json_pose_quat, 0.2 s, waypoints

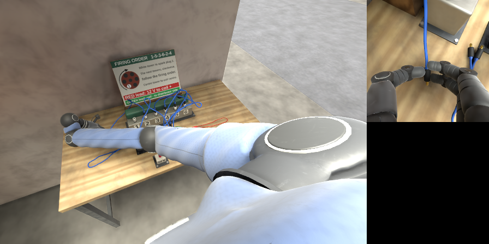R 903 -54 44, 6 -45 -89, -99 -16 1, 6, tips 0 -17 158, 15 7 161, -15 16 160. Base. Head -38 50. Camera 119 -50 899, 50 -40 -77, -62 -78 0
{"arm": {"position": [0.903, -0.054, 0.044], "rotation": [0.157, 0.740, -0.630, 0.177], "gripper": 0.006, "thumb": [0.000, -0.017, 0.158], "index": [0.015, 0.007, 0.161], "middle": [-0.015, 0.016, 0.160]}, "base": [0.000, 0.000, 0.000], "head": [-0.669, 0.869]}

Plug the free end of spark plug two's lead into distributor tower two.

{"arm": {"position": [0.902, -0.056, 0.051], "rotation": [0.153, 0.744, -0.625, 0.179], "gripper": 0.000, "thumb": [0.000, -0.007, 0.153], "index": [0.015, -0.002, 0.155], "middle": [-0.015, 0.007, 0.156]}}
